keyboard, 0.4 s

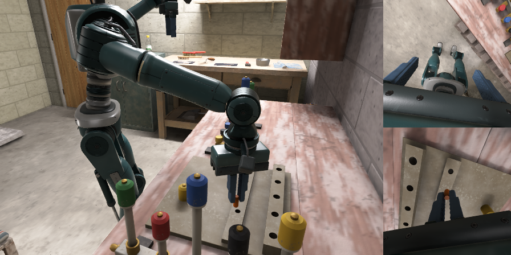R 98 365 455, 0 100 0, -98 1 -18, 11. L -90 69 1168, 0 100 0, 25 0 -97, 110. Base. Camera 458, 0 40 92, 100 0 0

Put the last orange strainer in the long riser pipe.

R> d23 r42 w79 x2
